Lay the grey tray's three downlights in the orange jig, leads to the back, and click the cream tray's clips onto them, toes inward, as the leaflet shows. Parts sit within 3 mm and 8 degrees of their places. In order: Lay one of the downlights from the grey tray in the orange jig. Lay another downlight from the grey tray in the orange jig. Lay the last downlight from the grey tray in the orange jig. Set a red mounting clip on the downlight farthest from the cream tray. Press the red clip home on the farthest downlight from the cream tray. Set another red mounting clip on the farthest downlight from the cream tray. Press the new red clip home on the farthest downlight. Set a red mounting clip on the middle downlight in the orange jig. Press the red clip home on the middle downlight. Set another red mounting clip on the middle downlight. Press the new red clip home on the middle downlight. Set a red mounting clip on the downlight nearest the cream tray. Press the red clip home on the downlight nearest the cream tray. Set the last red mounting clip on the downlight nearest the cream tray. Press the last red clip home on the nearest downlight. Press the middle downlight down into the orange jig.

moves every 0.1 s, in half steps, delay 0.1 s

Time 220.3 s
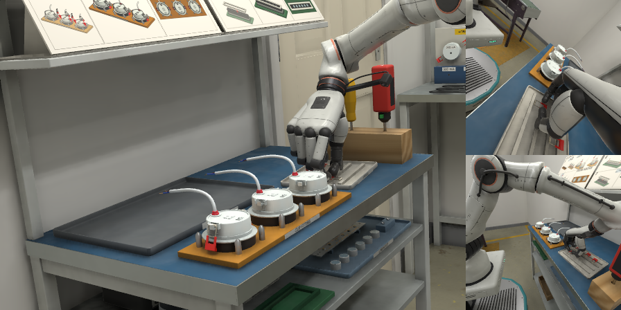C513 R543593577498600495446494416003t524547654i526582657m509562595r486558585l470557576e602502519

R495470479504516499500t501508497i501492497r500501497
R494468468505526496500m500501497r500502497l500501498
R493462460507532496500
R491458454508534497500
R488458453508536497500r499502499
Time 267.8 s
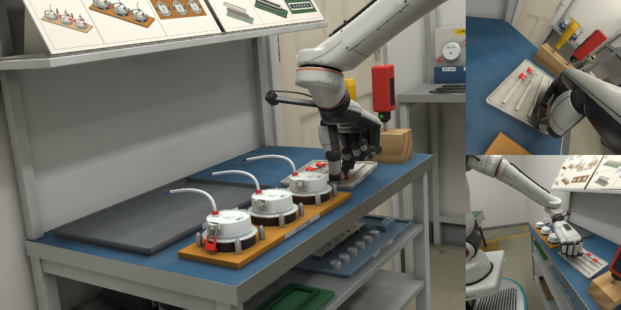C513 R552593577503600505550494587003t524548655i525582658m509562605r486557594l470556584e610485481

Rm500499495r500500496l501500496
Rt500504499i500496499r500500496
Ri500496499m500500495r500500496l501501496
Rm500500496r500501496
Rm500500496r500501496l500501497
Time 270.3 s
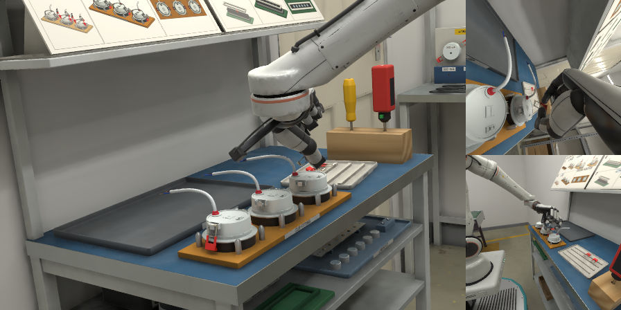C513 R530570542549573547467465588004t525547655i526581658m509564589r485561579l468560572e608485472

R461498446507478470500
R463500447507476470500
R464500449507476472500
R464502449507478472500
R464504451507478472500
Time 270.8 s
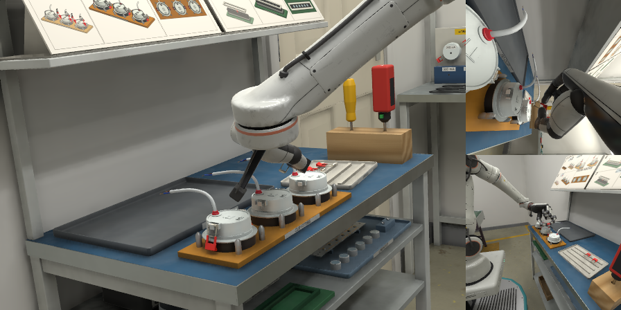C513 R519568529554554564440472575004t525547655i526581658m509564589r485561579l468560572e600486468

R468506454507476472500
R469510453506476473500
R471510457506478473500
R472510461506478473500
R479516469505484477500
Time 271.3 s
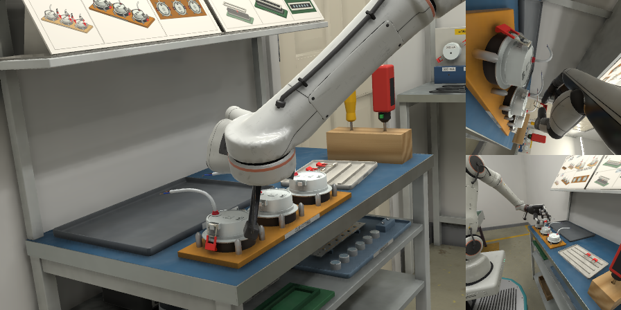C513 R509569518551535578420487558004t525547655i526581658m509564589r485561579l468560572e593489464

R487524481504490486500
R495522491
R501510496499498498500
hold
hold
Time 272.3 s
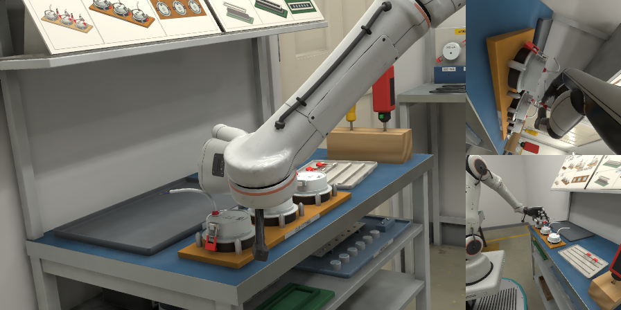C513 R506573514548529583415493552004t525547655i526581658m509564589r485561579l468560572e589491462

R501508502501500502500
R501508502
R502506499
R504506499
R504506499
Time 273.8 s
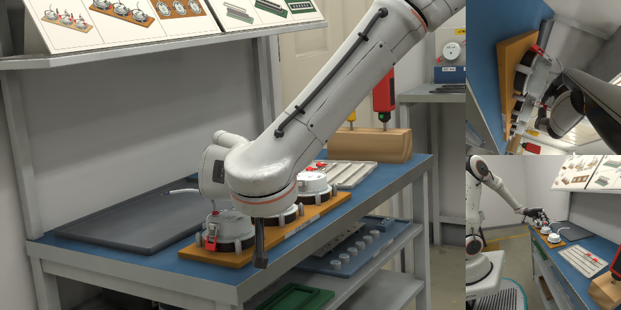C513 R506575514548529583415492552004t524547655i526581658m509564589r485561579l468560572e587492461

R499502498507500496500
R497502497509500495500
R497502499507500496500t501506498i501494497
R499502498505500496500t500502499i500498499
R504500499t500499500i500501500
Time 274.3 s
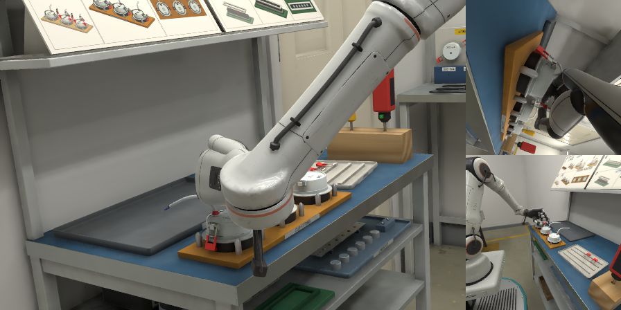C513 R505575514549523584415493552004t524547655i526581658m509564589r485561579l468560572e584493460

Rt500498500i500502500
Rt500497500i500503500
Rt500497500i500503500
Rt500495500i499507500m500499502r500499502l500499502
Rt500497500i499508499m500499508r500500505l500500504
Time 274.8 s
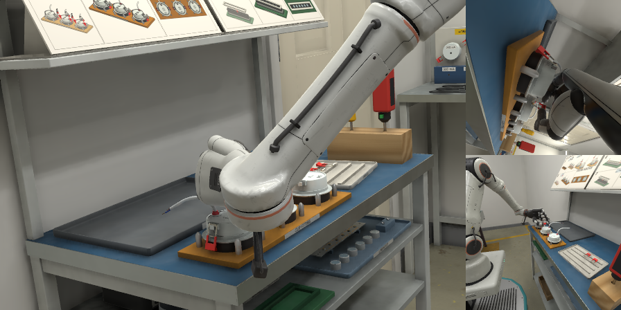C513 R505575514549522584415493552009t524544655i526585658m509564589r485561580l468560573e583493460

Rt500499500i499507499m500497510r500499506l501498505
Rt500501500i499501499m500499510r501495506l502497508
Rt500500499i500501500m500500507r500496506l502497505
R502500499493500504500t500499500i500499500m500501505r500499507l501498504
R503500501486500509500l500500503
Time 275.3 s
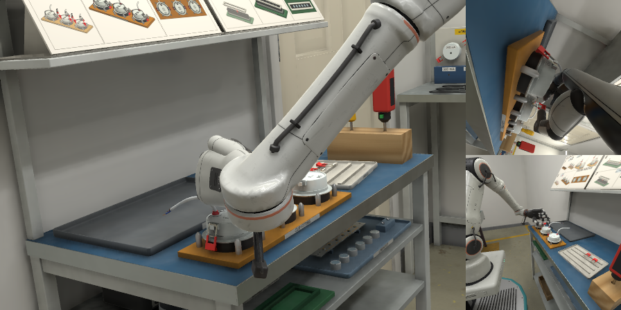C513 R505575514549523584415493552013t524542654i524592657m509561603r486556589l470556582e584493460

R505498503479500513500r500500503
R507498502474498517500r500500501l500500501
R504496501469498521500
R505496503467500522500
R505496503467500522500
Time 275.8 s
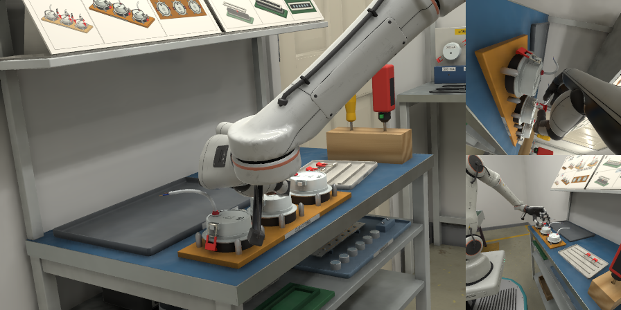C513 R505576514544547576416493553014t524541655i524592657m509562605r486557594l469556584e593489463

R508496504467498522500
R508498504467498522500
R508498504467500522500
R506498504467500522500
R508498504467498522500
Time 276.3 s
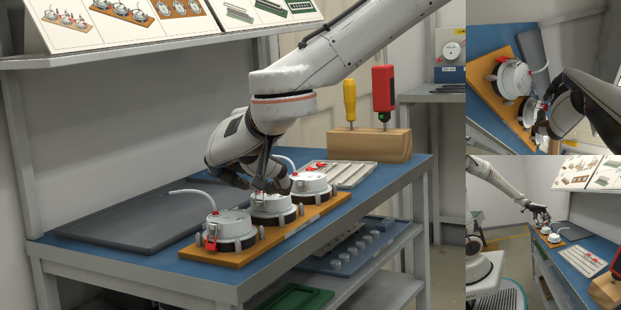C513 R506577514532575558417493555014t524541655i524592657m509562605r486557594l469556584e609484468

R508500506467498522500
R508500506467500522500
R509502508467500520500
R509502508467500520500
R509502508469500521500
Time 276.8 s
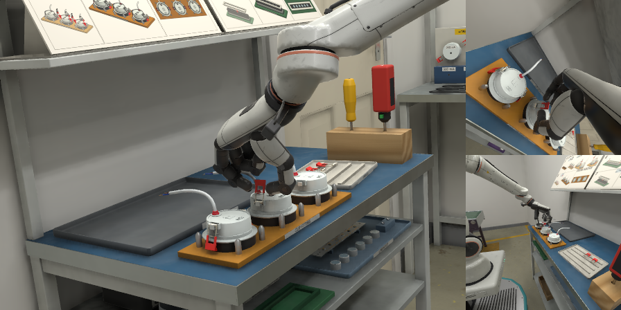C513 R506579514516594532418495557014t524541655i524592657m509562605r486557594l469556584e624483470

R508502506473500520500
R508502504478500516500
R505500503485500511500
R504500501494500506500
hold
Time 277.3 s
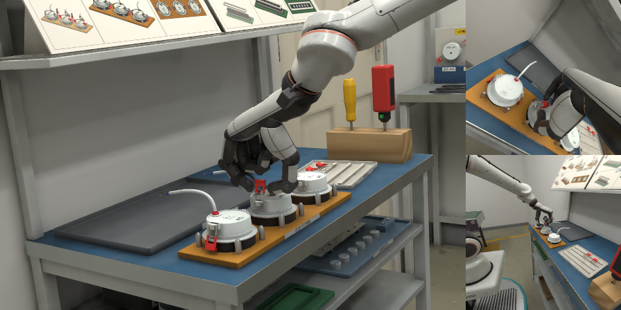C513 R506579514502599512418495557014t524541655i524592657m509562605r486557594l469556584e632483468

hold
R502502499500500500500
hold
hold
R504494501500498500500
R503488501t500503500i500497500
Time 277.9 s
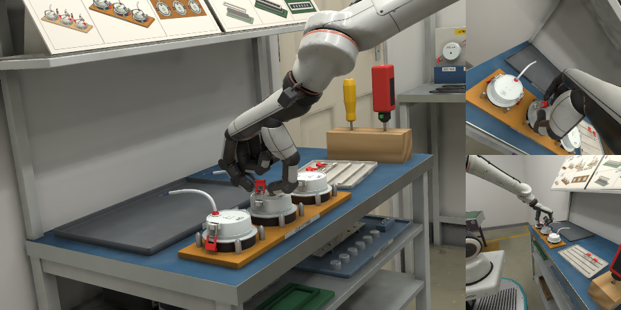C513 R506580514502599512418495558014t524541655i524592657m509562605r486557594l469556584e633484467

R503488501t500505500i500495500
Ri500495500
Rt500503500i501495500
Rt500502500i501495500
Rt500503500i501495500
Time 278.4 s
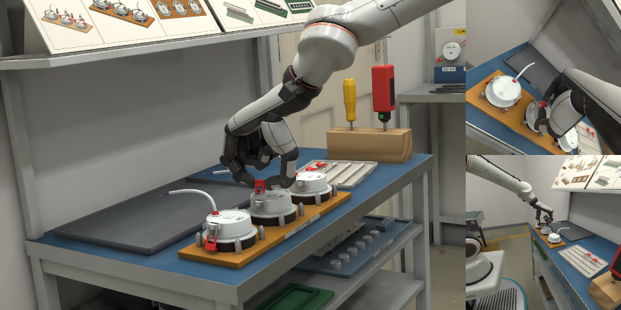C513 R506578515502599512418495557007t524546655i525586657m509562605r486557594l469556584e633484467

Rt500499499i500499499l501500500
Rm499500499r500500499l501500499
Rm500500498r500500498
Rt500502500i500499500m500500498l500500498
Rr500501498
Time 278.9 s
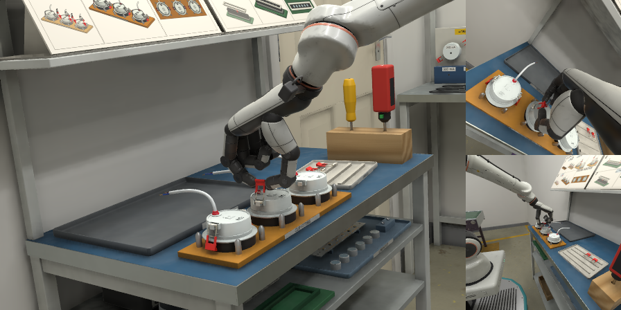C513 R506578515502599512418495557006t524545654i526584656m509562603r486557592l470556583e633484467

R501502497
R497500491m500500499
R492498484
R491500480
R489502480
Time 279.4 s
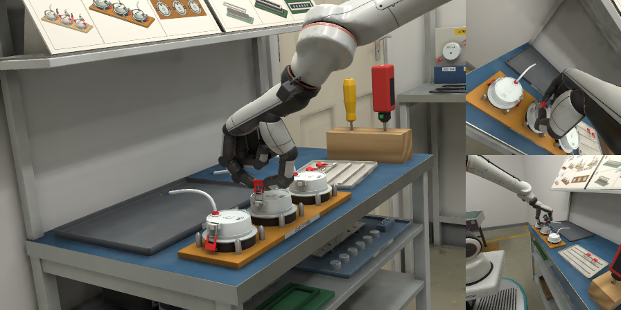C513 R505577513502599512418495557005t524546655i526584657m509562602r486558591l470556582e633484468

R489506480
R490508482
R490510482
R492514484
R493516485
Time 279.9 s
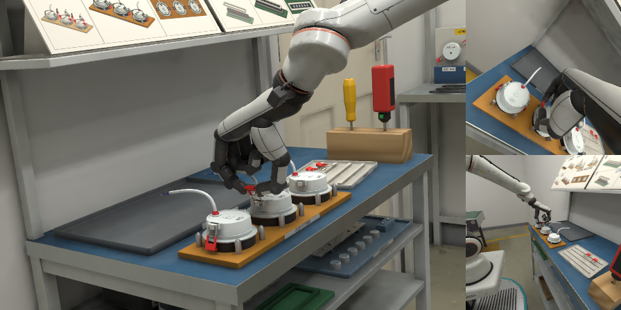C513 R502578509502599512418495557005t524546655i525584657m509562602r486558591l470556582e630483469

R496516487
R497510492
hold
hold
hold
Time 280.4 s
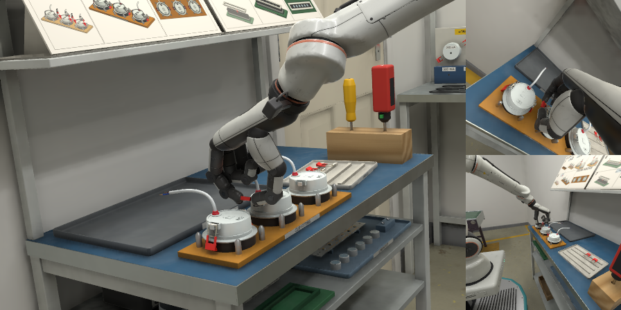C513 R500581506502599512418495557005t524546655i525584657m509562602r486558591l470556582e627483469

R503508497502500499500
R501516496
R501520496503500497500
R501520497503500497500
R501520497506500498500
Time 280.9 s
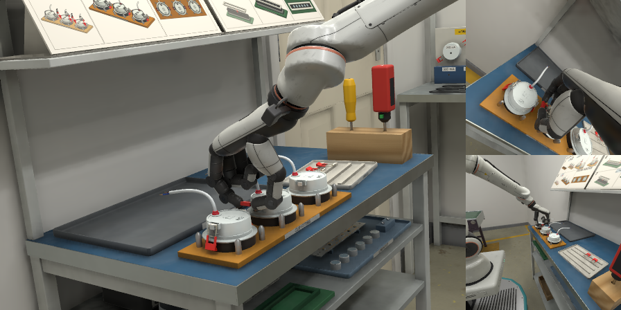C513 R500584506503599513418495557005t524546655i525584657m509562602r486558591l470556582e626483469

R504520499504500499500
R504518501503500497500
R505516503503500497500
R504510501
hold
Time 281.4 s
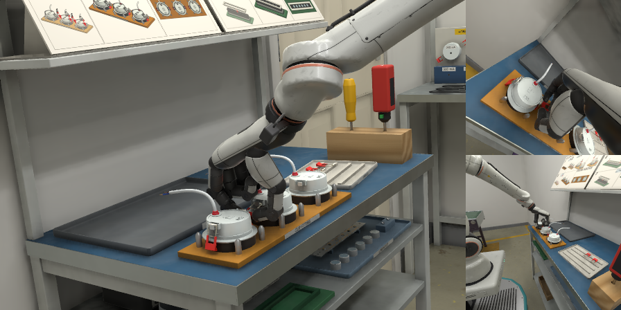C513 R500589506506598517418495557005t524546655i525584657m509562602r486558591l470556582e622483470

hold
Rt501500500
Rt501500500
Rt500499500i500501500
Ri500502500
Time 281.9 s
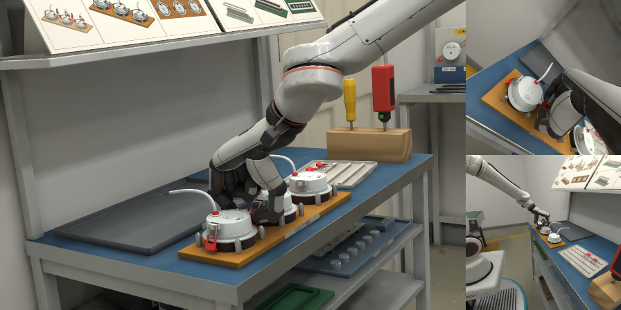C513 R500589506506598517418495557006t524546655i525584657m509562602r486558591l470556582e622483470

Rt500498500i500503500
Rt500497500i500503500
Rt500497500i499505500m500500501r500500501l500500501
Rt500499500i499503500m500500502r500500502l500500502
Rm500500503
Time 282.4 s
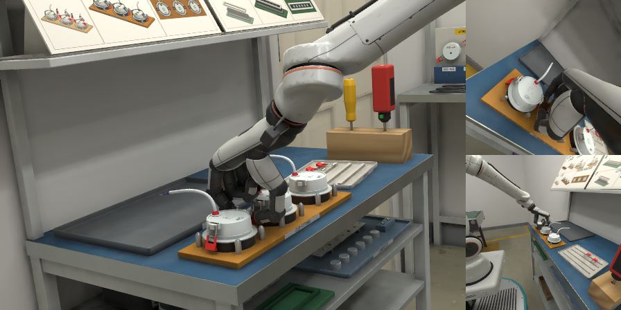C513 R500589506506598517418495557011t524543655i525589657m509562602r486558591l469556582e622483470

Rr500500502l501500501
R502498499l501500501
R504484499
R504468501
R509462501497500505500
R516470505494500508500
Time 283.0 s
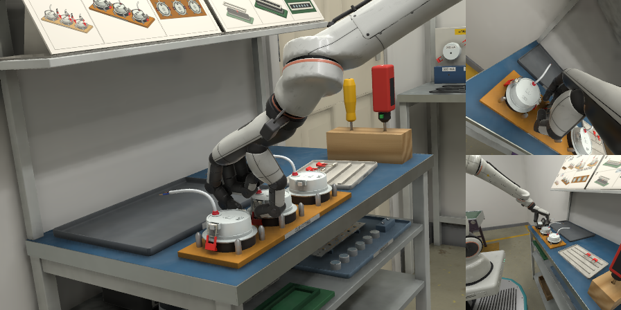C513 R500585507505598517418495557012t524543655i525590657m509562605r486558594l470556585e624483469

R528482509488498515500
R537494511484496520500
R537500511486498520500
R528500509488500515500
R514500504494500508500
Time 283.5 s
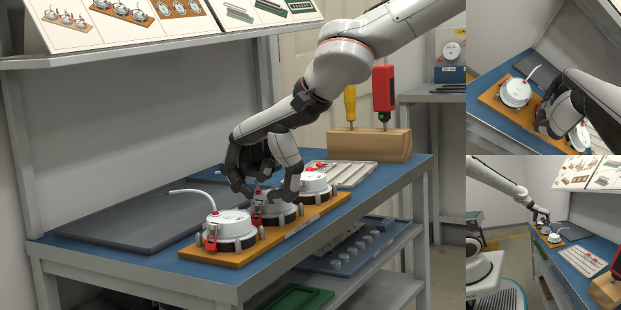C513 R506581508491599507418489556012t524543655i525590657m509562605r486558594l470556585e638484466

hold
hold
hold
R504502499
R504504499
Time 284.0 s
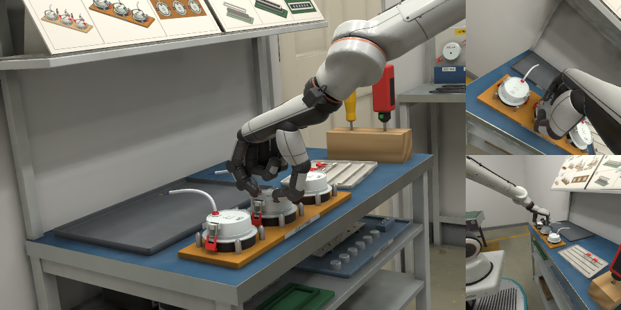C513 R508581509488599504418488556012t524543655i525590657m509562605r486558594l470556585e641485465

R505508496
R505512496500498500500
R503512497
R501510497
R501508497
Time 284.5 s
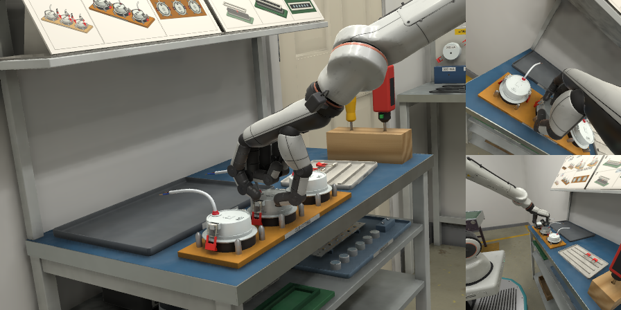C513 R508583509488599504418488556012t524543655i525590657m509562605r486558594l470556585e641485465

R503508497
hold
R503508497i500501501
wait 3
R503500497
R503496497
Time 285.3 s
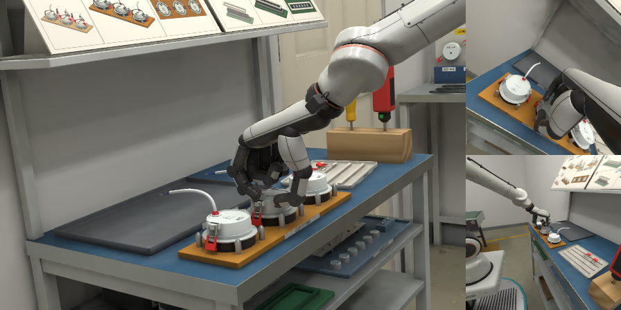C513 R508583509488599504418487555012t524543655i525590656m509562605r486558594l470556585e641485465

R501496496i499501501
hold
R501502496
R501508496i500499499
R501510497
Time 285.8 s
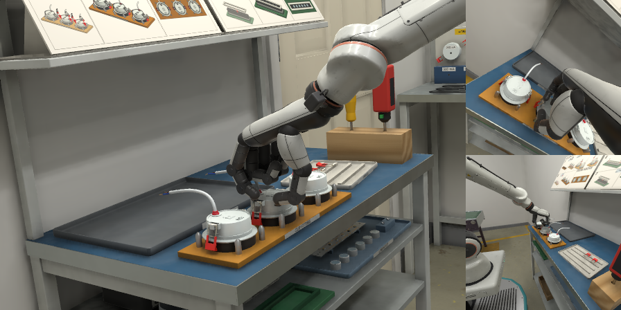C513 R508583508488599504418488556012t524543655i524591657m509562605r486558594l470556585e641485465

R501508497
hold
hold
R504506499
hold
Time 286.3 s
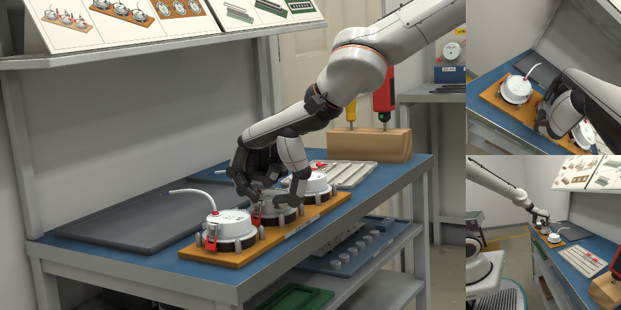C513 R508584508488599504418488555012t524543655i525590656m509562605r486558594l470556585e640485465

Ri500501501
hold
R503506497
R503510497i499501502
hold
hold
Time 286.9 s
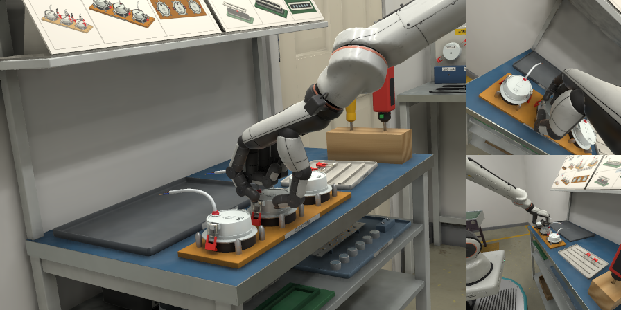C513 R508584508487599504418487555012t524543655i525590656m509562605r486558594l470556585e640485465

R506508500
hold
R504508501i499502502
hold
hold
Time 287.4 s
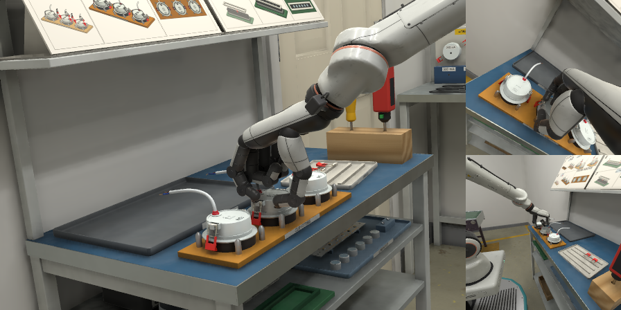C513 R508583509487599504418487555011t524543655i525590656m509562605r486558594l470556585e640485465

hold
R504500499
R506490500499502498500t500501499i499501501
R510474509499506498500t500501500i500500501
R515458520500512500500i500499500
R527450542502524499500i500499499
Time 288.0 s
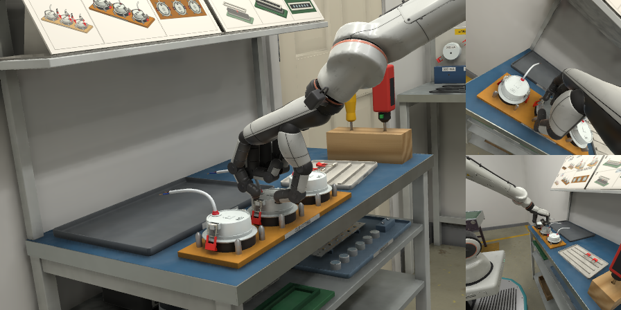C513 R509581510488599504419488557011t524543654i524591657m509562605r486558594l470556585e642485465

R537450559503534497500
R540460575501538496500
R541476583500538494500
R539494590499538492500
R538502595501538491500
